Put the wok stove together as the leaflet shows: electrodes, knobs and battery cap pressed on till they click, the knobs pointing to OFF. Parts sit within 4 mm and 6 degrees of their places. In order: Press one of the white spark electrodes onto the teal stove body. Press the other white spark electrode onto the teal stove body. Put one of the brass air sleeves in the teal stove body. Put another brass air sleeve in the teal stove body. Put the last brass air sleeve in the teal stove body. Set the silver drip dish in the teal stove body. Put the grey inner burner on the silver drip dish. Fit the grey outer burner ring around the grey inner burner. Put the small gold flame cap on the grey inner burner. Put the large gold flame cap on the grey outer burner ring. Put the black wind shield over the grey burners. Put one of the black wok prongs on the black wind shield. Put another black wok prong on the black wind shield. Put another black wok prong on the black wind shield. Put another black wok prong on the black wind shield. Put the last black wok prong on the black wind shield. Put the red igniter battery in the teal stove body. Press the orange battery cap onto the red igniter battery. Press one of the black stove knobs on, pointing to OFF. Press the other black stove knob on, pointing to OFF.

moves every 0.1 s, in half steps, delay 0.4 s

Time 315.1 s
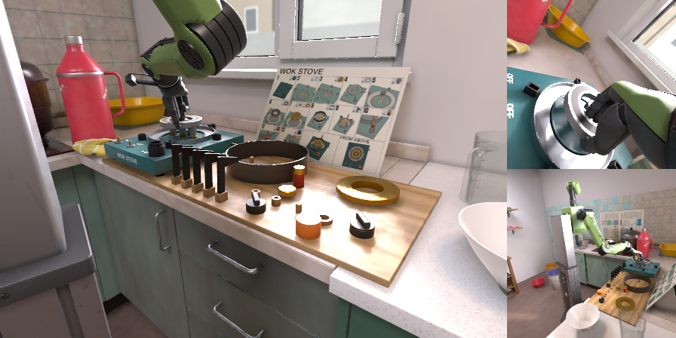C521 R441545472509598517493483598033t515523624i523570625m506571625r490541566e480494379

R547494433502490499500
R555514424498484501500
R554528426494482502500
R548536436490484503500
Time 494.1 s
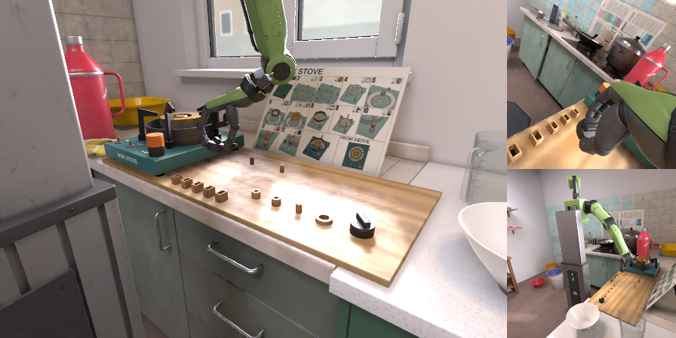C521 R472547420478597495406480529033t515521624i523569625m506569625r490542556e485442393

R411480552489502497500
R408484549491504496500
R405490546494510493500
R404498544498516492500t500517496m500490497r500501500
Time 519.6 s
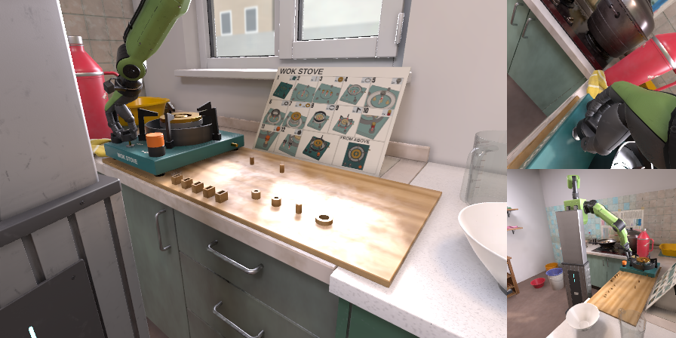C521 R406551461512598517415501552032t513523624i524570625m507570625r490543556e466450415

R505504496496506501500
R503506497498504501500
R501510498500502500500
R501514498
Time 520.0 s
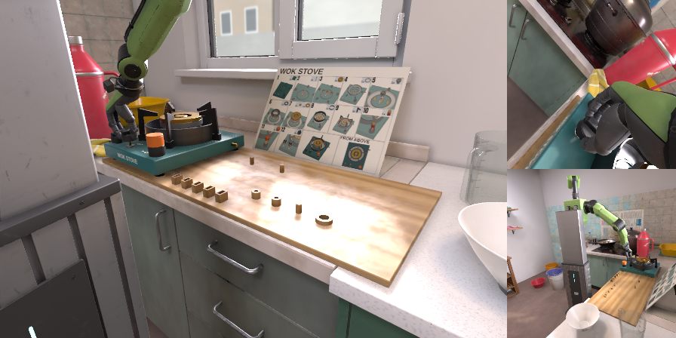C521 R407551459511598515416501555032t513523624i524570625m507570625r490543556e466450415

R501500502t505524493i499490497
R502498501
hold
hold
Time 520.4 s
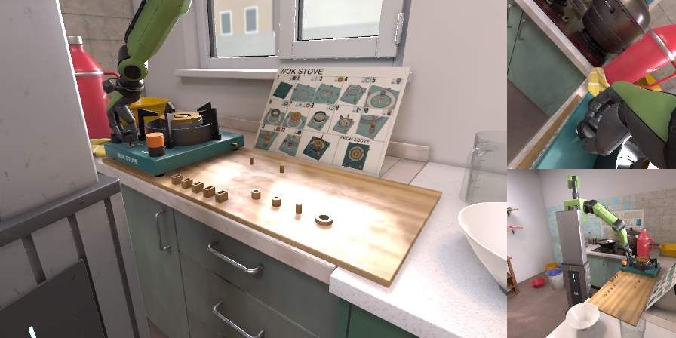C521 R407551459510599513418501557031t511523624i524569625m506570625r490543556e466450414

hold
hold
R502502499
R503506497
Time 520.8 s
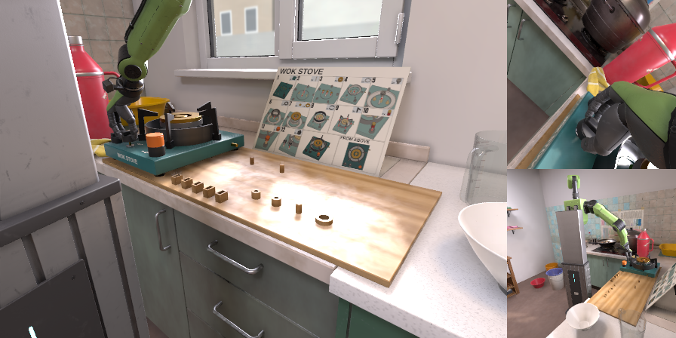C521 R407551459511599513418501558031t512523624i524569625m507570625r490543556e466450415

R503510495
R503512497
R501500502
hold
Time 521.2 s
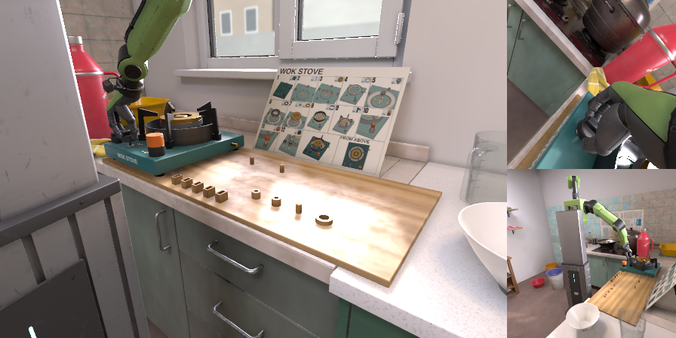C521 R407551459511599513418501557031t513523624i524569625m507570625r490543556e466450415

hold
Rt503524493
hold
hold
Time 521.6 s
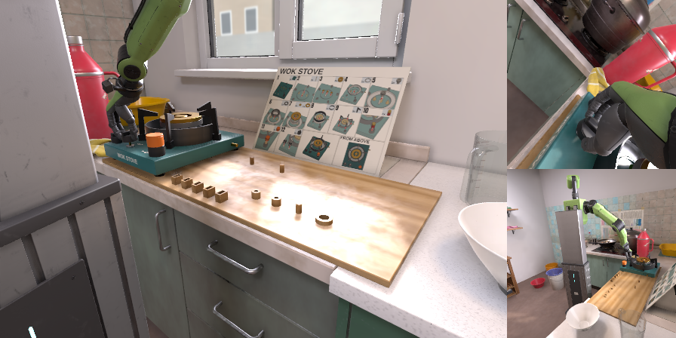C521 R407551459511599513418501557031t512523624i524569625m507570625r490543556e466450414

R500502500
hold
R500498500500498500500
R500496500500496500500
Rt502523494
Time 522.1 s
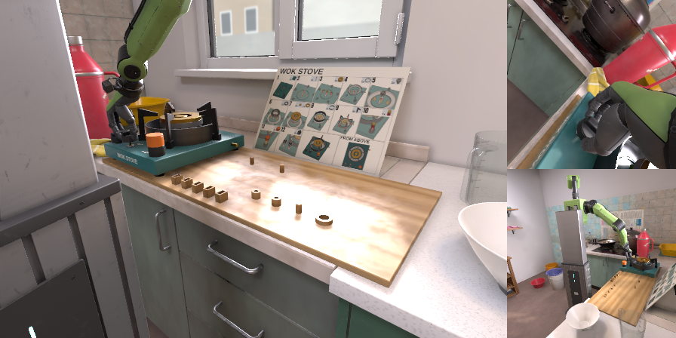C521 R407551459511599513418501557031t512523624i524569625m507570625r490543556e466450415

hold
hold
R500498500499498502500
R499498502499498504500
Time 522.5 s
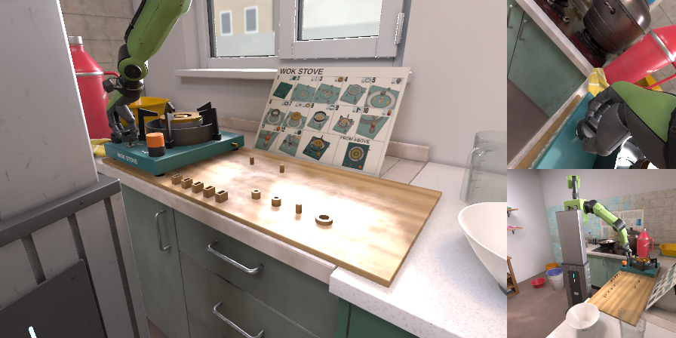C521 R407551459511599513417501556031t512523624i524569625m507570625r490543556e466450415

R499502504499498504500
R499506502499500504500
R500510500501500502500
R498510499502500501500
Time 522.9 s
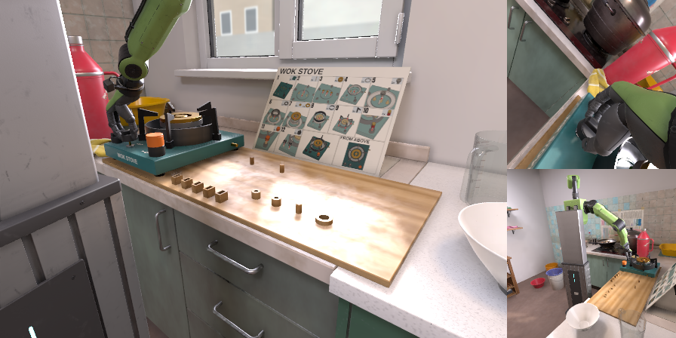C521 R407551459510599513417501556031t511523624i524569625m507570625r490543556e466449415

R498510501
R500510500
R500510500502500501500
R500510500
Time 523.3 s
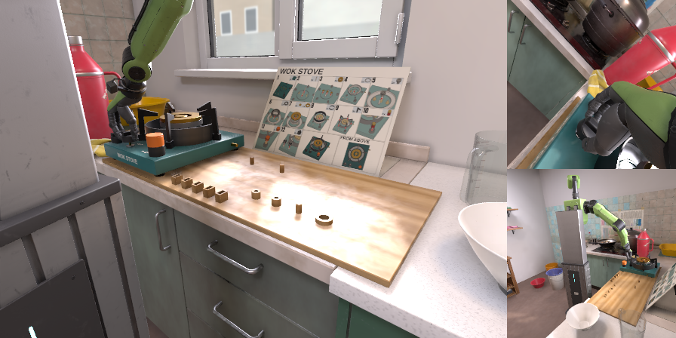C521 R407552460507599513417499555031t511523624i524569625m507570625r490543556e466451414

R500506500
R500504500
hold
hold
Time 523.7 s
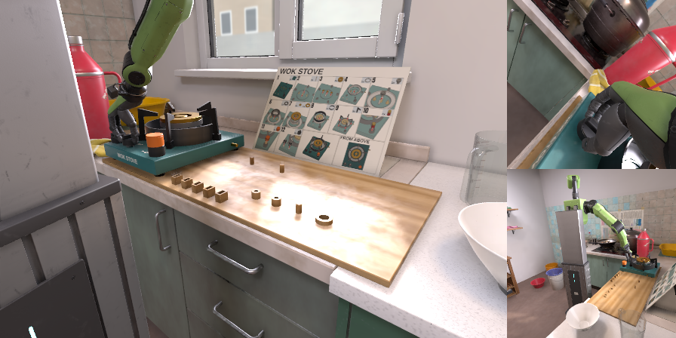C521 R406554460506599514417497555031t511523624i524569625m507570625r490543556e465453412

R502510499t505533489i498486497m499484494
R502516499t506535488i497485496m499483493
R504520499t507536487m499483493
R506522500500500500500t509536487i498485496m499484494
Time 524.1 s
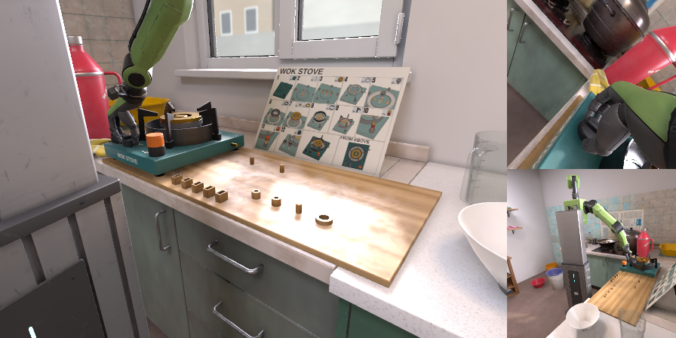C521 R406555459506599515417497555031t511523624i524569625m507570625r490543556e465454412

R506526500500500500500
R508530498
R508526498
hold
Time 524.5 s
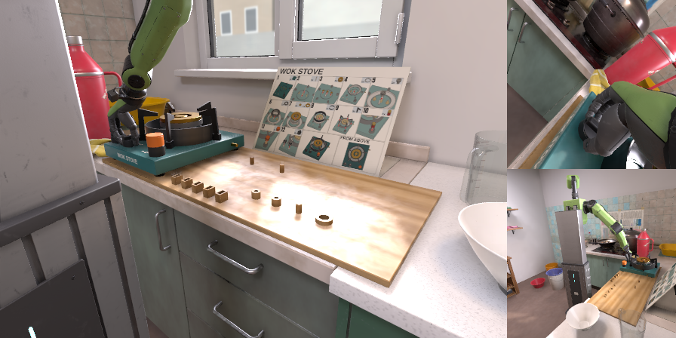C521 R406555459505599516417496555030t509523624i523568625m506569624r490543556e465455411

hold
R504514499t505519496i499493498m500492498
R502504499t500501500i500500501m500499500
R500504500498498501500t500499500i500502500m500501500
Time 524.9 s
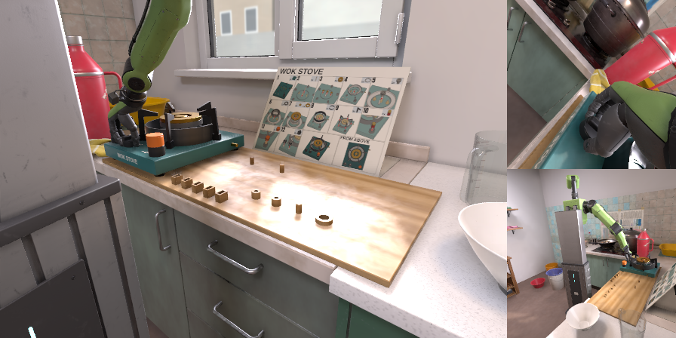C521 R406556459505598517417495555030t508523624i524567624m505568623r490543556e464457410

R501504498t500498500i500503500m500503500
Rt500499499i500505500m500505500
R501500498t503495500i500508501m500507501r500499502
R502496499500496500500t506495500i500510501m501506501r500499505
